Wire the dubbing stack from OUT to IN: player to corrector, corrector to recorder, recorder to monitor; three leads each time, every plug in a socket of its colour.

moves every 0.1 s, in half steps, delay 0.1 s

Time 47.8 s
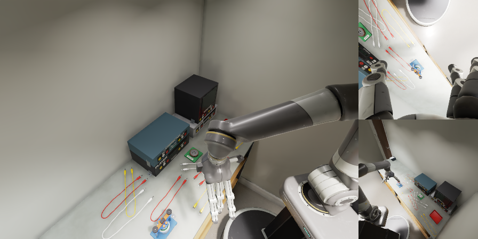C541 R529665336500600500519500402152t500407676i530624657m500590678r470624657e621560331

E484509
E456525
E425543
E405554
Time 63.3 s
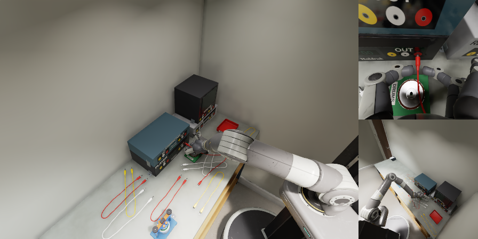C541 R517747453448567553569496573017t500478658i530625657m500519660r470620661e548626352

Rr500503497
Rr500503497
Rt500505500m500494500r500506494
R499502499
Rt500505500m500494500
Rt500504500m500494500
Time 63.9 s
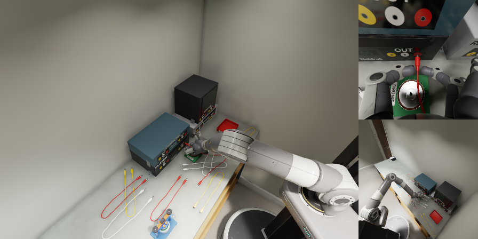C541 R517747453448567553569496573010t500481658i530625657m500515661r470618663e548626352

Rt500504500m500494500
R503496500t500504500m500494500
R500496500t500503497i500499501m500492495r500505495
Rt500514491i500495505m500478485r500502498
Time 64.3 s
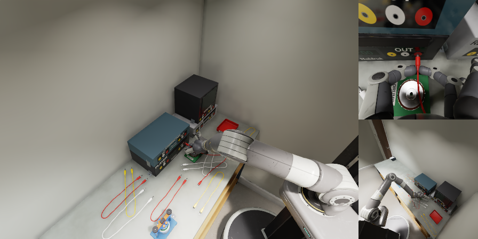C541 R517747453448567553569496573004t500484659i530625657m500511662r470619662e548626352

Rt500522485i500493506m500467473r500498501
Rt500524483i500493506m500464470r500495504
Ri500492506r500495504
R501498501i500492506r500497502
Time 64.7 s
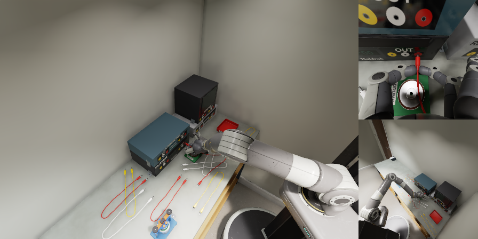C541 R517747453448567553568496573003t500484659i530618663m500511662r470612667e548626352

R500496503t500524482i500492506r500498502
R498496504i500492505m500463469r500498501
R494498505i500492505r500498501
R490498506
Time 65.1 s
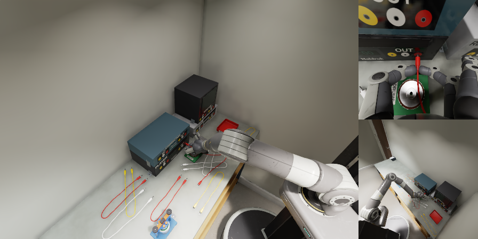C541 R517747453448567553568496573003t500484659i530608670m500511662r470608671e548625352

R485498508i500493504
R481498509
R478498511
R475498514
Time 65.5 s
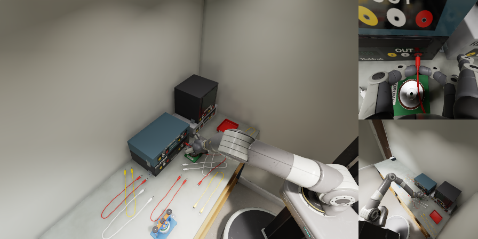C541 R516747453448567553569496573004t500484659i530600674m500511662r470603673e548625352

R472496517i500498501
R475500511
R475498508
R474498510
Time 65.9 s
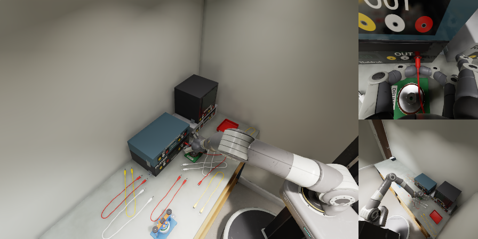C541 R515747454448567553569496573004t500485659i530599675m500512662r470603674e548626353

hold
hold
R487498506t500513493m500478487r500503498
R497498503t500499500m500499500r500501500
R500498503t500498500m500501500
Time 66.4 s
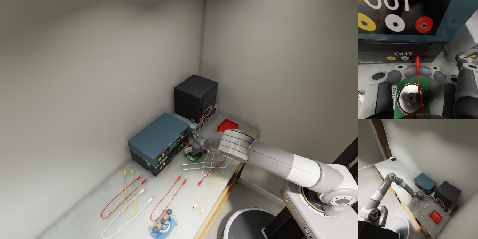C541 R515747454448567553569496573004t500484659i530599675m500511662r470602674e548626353

R500496500t500497499m500503500
R508480488500496500500t500496500m500504500r500500501
R522464470499488499500t500493499i500507496m500509499r500506496
R533458447500470497500t500495500i500515491r500513491e522444504
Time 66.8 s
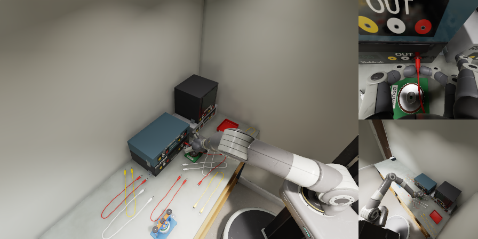C541 R516745454447566552568496574009t500482658i530599675m500514662r470603673e549624352

R537460427500454497500i500516490m500505499r500510493
R541468420500446497500t500499500i500515490r500511492
R546478413500442497500i500512491m500500499r500510492
R554488407499442499500i500509493r500509492
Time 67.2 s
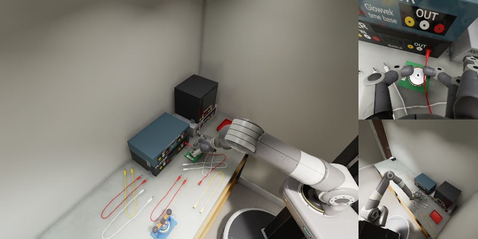C541 R524735437434567532538493592020t500477658i530617663m500521661r470617664e555611354

R559494404499444499500i500505495r500506495
R564500403500444497500r500504496e531476544
R561504403500444497500i500502498
R551510409499444499500
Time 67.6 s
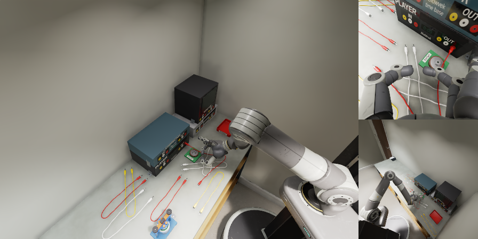C541 R537734415428569504498491600020t500477658i530623658m500521660r470622660e561606361

R536514420499444499500r500505496
R515520436500444497500r500503497
R499524450500444497500r500503497
R488526465499450499500r500501499
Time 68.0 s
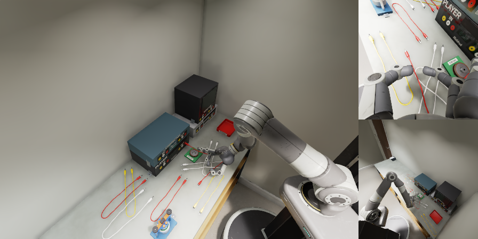C541 R543737398433570476458490590020t500477658i530625657m500521660r470624658e563607368

R481522479500460500500
R481516488501470499500
R485512492501480499500
R492506497500490500500
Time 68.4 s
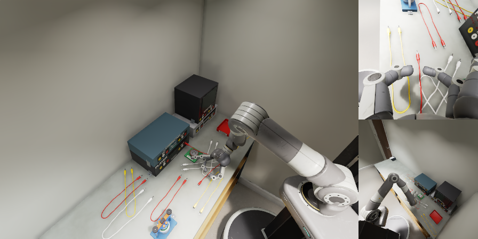C541 R540741394441571460436490577020t500477658i530625657m500521660r470625657e562610370

R499502499
hold
hold
hold
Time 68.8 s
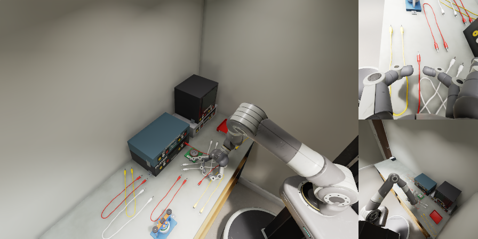C541 R539742393443571458433490574020t500477658i530625657m500521660r470625657e561611370

hold
R485516492
R470532481
R464542478500498500500
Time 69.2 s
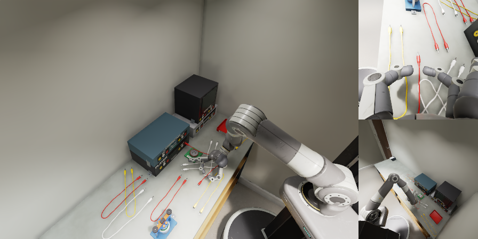C541 R536746391443570457433490574020t500477658i530625657m500521660r470625657e559614369

R467542484e474538486
R475538487
R484532491
R493518495
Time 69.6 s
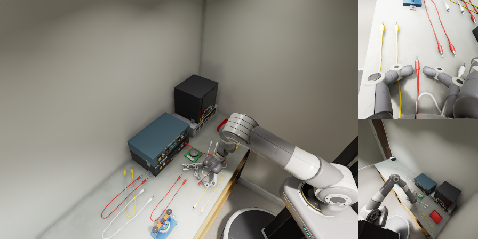C541 R530754388444570457432490573020t500477658i530625657m500521660r470626656e555622367

hold
hold
Rt500505500m500495500
hold
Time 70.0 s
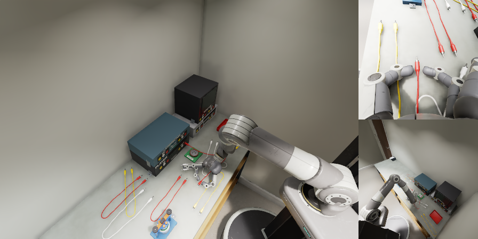C541 R530754388444571457432490573020t500477658i530625657m500521660r470626656e555622367

Rm500495500
Rt500504500m500495500
R499504501m500495500
Rt500504500m500495500
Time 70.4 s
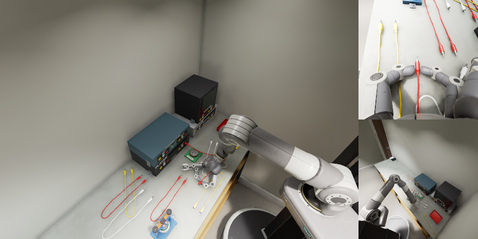C541 R530754388444571457432490573009t500482658i530625657m500514660r470626655e555622367

Rt500504500m500495500
Rt500499500m500499499
Rt500508495i500496503m500486491r500495505
Rt500517490i500493506m500474481r500493506
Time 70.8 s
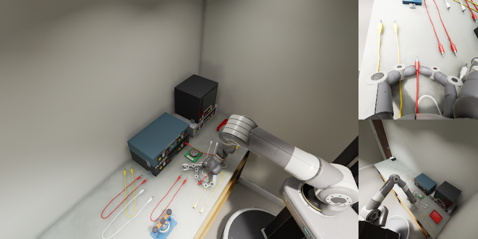C541 R530754388443571457432490573005t500483658i530625657m500511660r470626656e555622367

Rt500523485i500493506m500466473r500493506
Ri500492506r500493506
Rt500523484i500492506r500493506
Rt500524484i500492506m500466472r500493506
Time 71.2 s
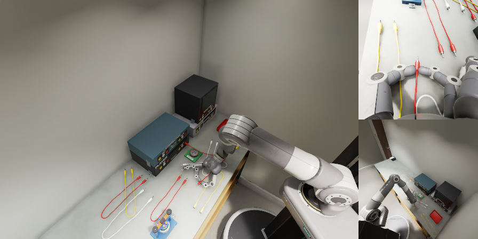C541 R530754388443571458433489573004t500483658i530614665m500511660r470624658e555622367

Ri500492505r500493506
Ri500492505m500465472r500493506
Ri500492505r500493506
Rt500524483i500492505
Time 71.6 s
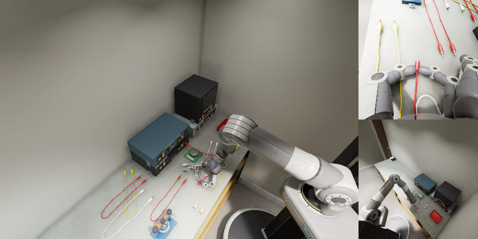C541 R530754388443571458433489573004t500483659i530605672m500511661r470623658e555621367

hold
R500504497
R499488499496502498500r500493506
R497460500499506499500
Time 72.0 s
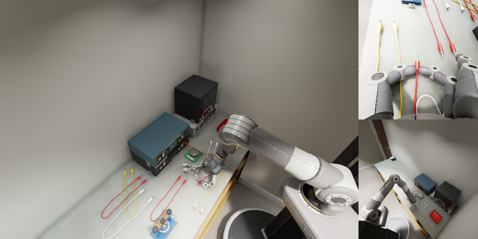C541 R530754388443571458433489573004t500483659i530599675m500511661r470622659e555621367

R493426504503518497500i500499500m500464471r500492506
R485398510507534496500t500522485i500498501m500468475r500491507
R481390514507546496500t500520486m500469477r500492506e527402398
R478398517509552495500t500522485i500498501m500467474r500492505e532412386
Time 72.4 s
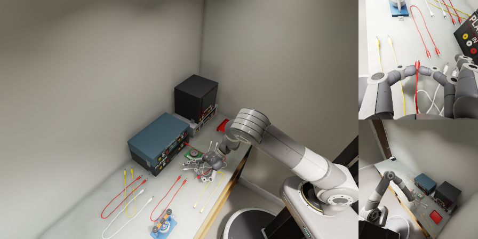C541 R527733391437573475452488587004t500484659i530598676m500511661r470611669e560602351

R472406520507554493500t500524482i500499500m500464470r500497502
R465408521509552495500
R456410523510552496500i500499500
R440410526510550499500i500498500
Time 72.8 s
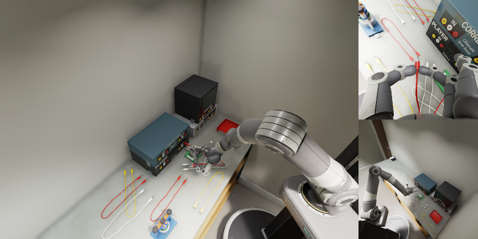C541 R521716396436576502484484597004t500484659i530596676m500511661r470604673e567589333

R427410530510550502500
R416418532511550506500
R413434532515548508500
R425480527517550507500
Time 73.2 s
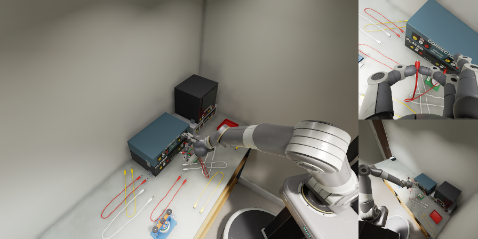C541 R503696404441573534525477594004t500484659i530594676m500511661r470605672e576583311

R444526518517552507500
R467560511517544507500e434610414
R486580505515536505500
R491586508511532503500
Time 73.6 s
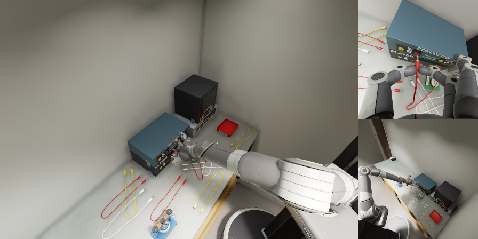C541 R495707407454566559555470578004t500484659i530594676m500511661r470605672e564603296

R482584513510526502500
R476574521508520500500
R473548524506512500500
R479524519
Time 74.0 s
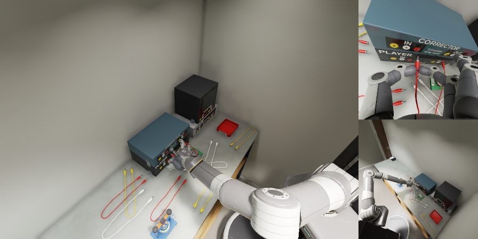C541 R490721411463562569567466566004t500484659i530594676m500511661r470605672e555621293

R491510511
Rt500522484i500499501m500466473
Rt500519487i500495502m500471478r500500499
Rt500516490i500493503m500475483r500498501
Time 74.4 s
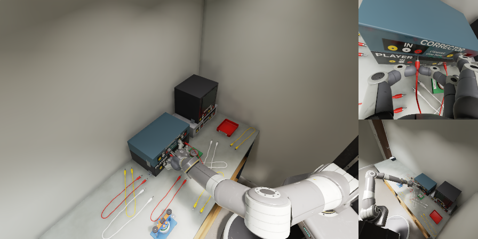C541 R489723413463562569567466566004t500484659i530594676m500511661r470605672e554622295

R499500501t500513492i500495502m500480487r500499500
R498500507497502497500i500501500r500504497
R494500511496504496500i500503499r500507496
R491498511i500504498m500479486r500509495
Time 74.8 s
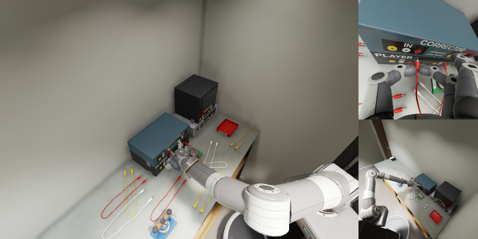C541 R489723414465563569567466566004t500483659i530590678m500511662r470599676e554621297

R491498508i500503499m500480487
R493498504i500503499
R494500505
R494500505
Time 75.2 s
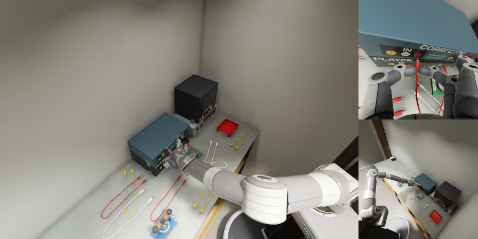C541 R487723415466564569567466566004t500483659i530594677m500511662r470605672e553618302

R494500502
hold
hold
R500500503503500503500t500514491m500479486
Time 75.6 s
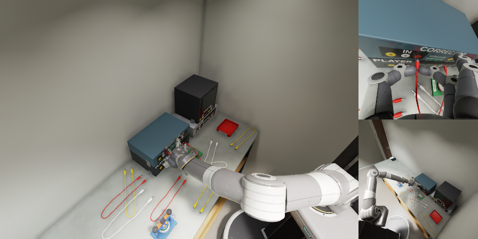C541 R486723416466564569567466566004t500483659i530594677m500511662r470605672e553618303

R501498504504500504500t500515490m500477484
R502496506505500503500t500515491i500499500m500477485
R504496507505500503500t500514491m500479486
R500498508t500516490m500475483
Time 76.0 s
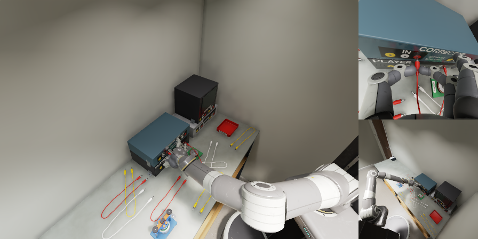C541 R486722416464561570568466565004t500484659i530593677m500511662r470605672e553623297

R497498508501502501500t500518488i500501500m500472479
R494498511t500520487m500469476
R492498512t500522485m500466473
R492500512t500524483m500464469
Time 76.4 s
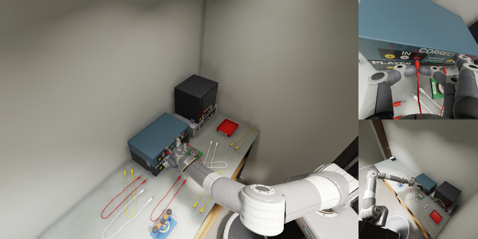C541 R485722417464561571568466565004t500484659i530594677m500511662r470605672e552624298

R492496512
R489498515
R489498515
R494500511
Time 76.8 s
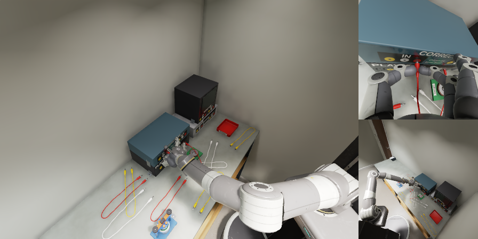C541 R484722418464561571568466564004t500484659i530595676m500511662r470605672e552624299

hold
hold
R498500504t500513493m500479487r500501499
R501498501500500500500t500501500i500500501m500499500r500501500
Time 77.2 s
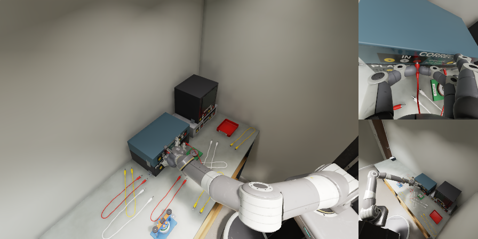C541 R484722418464560571569466564004t500484659i530595676m500511662r470605672e552624300

Rt500498500i500501500m500501500
R501502499500498500500t500497500i500499500m500503500r500501499
R509506495505494503500t500495500i500501499m500505500
R515506490511490509500t500493499i500508495m500510499r500506497
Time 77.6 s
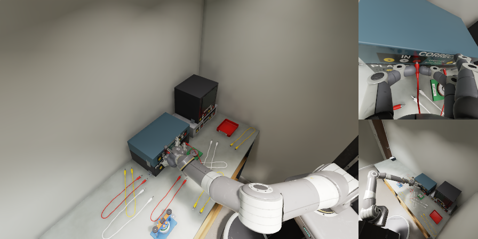C541 R485722418463559572568465564009t500481659i530595676m500513662r470605672e552628295

R513506488513486515500t500497499i500517490m500507499r500513491
R512506492515486516500i500519488m500504499e521644422
R509508498515486516500i500519488m500501499r500511492
R504504499512488511500t500501500i500513490m500500499r500509492
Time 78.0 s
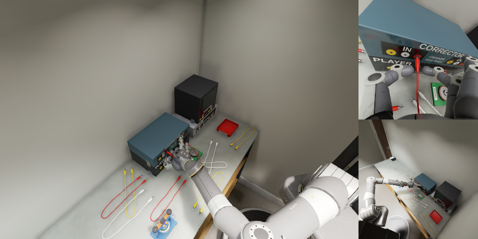C541 R487723416451548573566466567018t500478658i530613666m500519661r470616665e554649282

Rt500501500i500508494r500506494
Ri500504496r500505496
hold
Ri500501499
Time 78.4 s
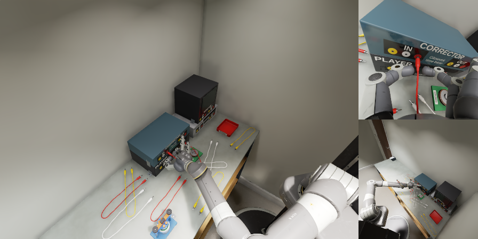C541 R487724416447544572564465568017t500479658i530623658m500519660r470624657e557663277

hold
R501500499t500505500m500495500
R500500497
R500498497m500495500e501502499
Rt500504500m500495500e501504499
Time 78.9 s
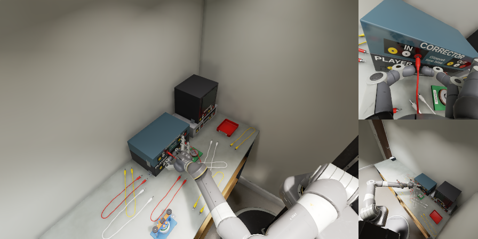C541 R487724415447544572564465568010t500482658i530624657m500515660r470624657e558663277

Rm500495500
R500500503t500504500m500495500e501508499
R500498503t500504500m500495500e503512497
Rt500504500
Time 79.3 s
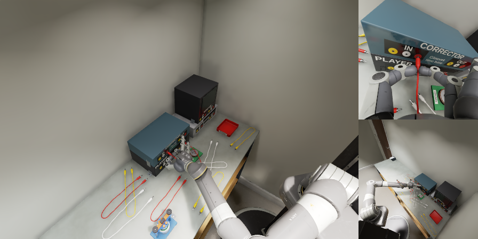C541 R487723416447544572564465568001t500486658i530624657m500510660r470624658e558665277

Rt500503498i500499501m500494497
Rt500504497i500496504m500492496r500498502
Rt500505497i500494505m500491495r500497503
Rt500505497r500496503
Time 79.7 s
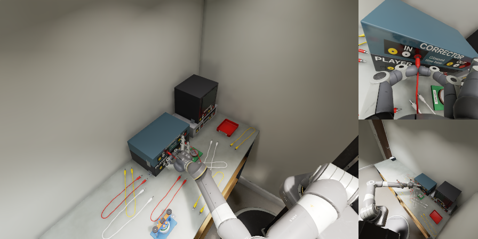C541 R488723416447544572564465568000t500486659i530623659m500509661r470623658e558665277

R501500501t500506496m500490494e501506499
R500498503i500496503r500498502e501508499
R496498504t500507496m500489494r500495504e500512503
R491498505i500496503m500488493e500514503
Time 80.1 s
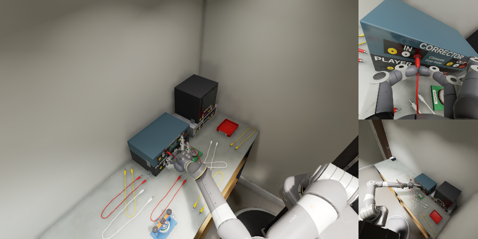C541 R488723416447544572564465568000t500486658i530617663m500509661r470620661e558667277

R487500506t500508495m500487492r500498502e498510504
R485502508i500498502m500486492r500498501e495508510
R484502509e495510510
R481502512499500501500t500509495i500498501m500484491e495512510
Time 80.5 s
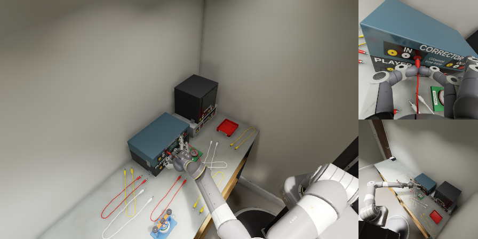C541 R487723416447544572564465568000t500487657i530614666m500510660r470615665e559669277

R479504513i500500499r500497502
R478506514i500500499m500483491
R475506517t500510496i500498501m500482491r500497502
R479510519
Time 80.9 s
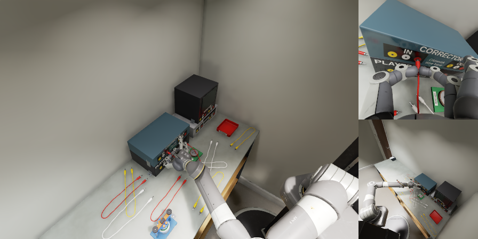C541 R486722417447544572565466568000t500489656i530613666m500507658r470612667e558669278

R483508517i500497502r500498501
Rt500508497m500485494
Ri500498501r500499501
R501512507i500499501r500499501
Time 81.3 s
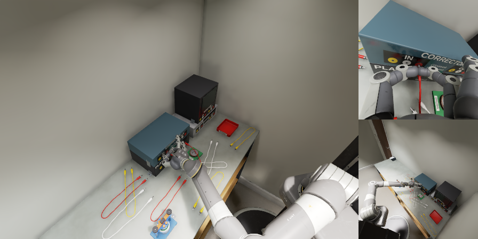C541 R483722418447544572565466568000t500489656i530610668m500506657r470610668e557668279

R501512507
Rt500508496m500487493r500499500
R504512507t500502498i500505497m500495497r500506496
R505512509t500494501i500512491m500507501r500513491
Rt500490502i500514489m500513503r500513490
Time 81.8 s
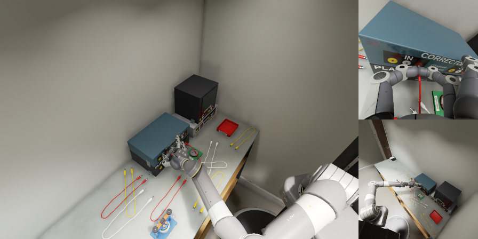C541 R483722418447544572565466568000t500488656i530612667m500506657r470612667e557668280

R510512505m500514504r500510492
R519510497m500515505
R526512490m500514506
R521510487m500508503r500502498
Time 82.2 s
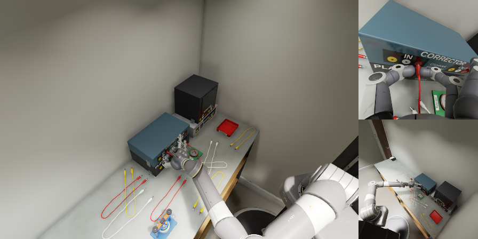C541 R485723418447544572565466568016t500479658i530624657m500519659r470624658e558670278

R513502488m500499500
R507502493
Rm500496499
R500500500
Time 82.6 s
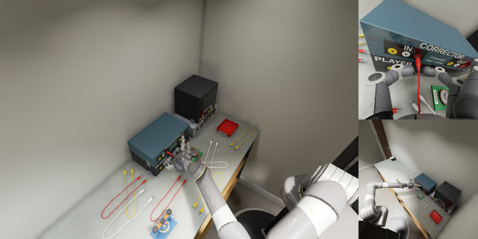C541 R488724416447544572564466568019t500478658i530624657m500521660r470624657e560672276

hold
Rt500504500m500495500
Rm500495500
R501500501t500504500m500495500
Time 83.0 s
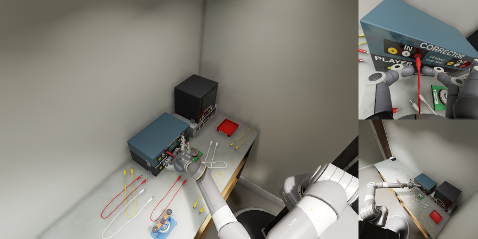C541 R488724416447544572564466568014t500480658i530624657m500517660r470625657e560671276

Rt500504500m500495500
R500500503t500504500m500495500
Rt500504500m500495500
Rt500504500m500495500
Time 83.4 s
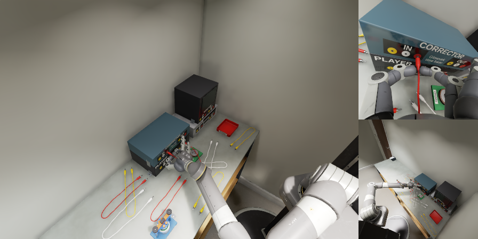C541 R488724416447544572565466568004t500484658i530624657m500511660r470625657e560672276

Rt500501500m500501500
R500500500t500503498i500499501m500494497r500498502
Ri500497503r500496503
Rt500503498i500496504
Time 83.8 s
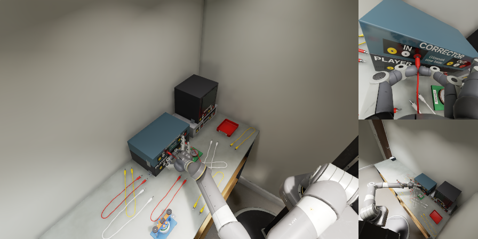C541 R488724416447544572564466568001t500486658i530624657m500510660r470624657e560672276

Ri500495504m500493497r500497503
R500498500t500504498i500496503m500493496r500496503
R499498499i500497502m500492496
Rt500505497i500497502m500491495r500496503
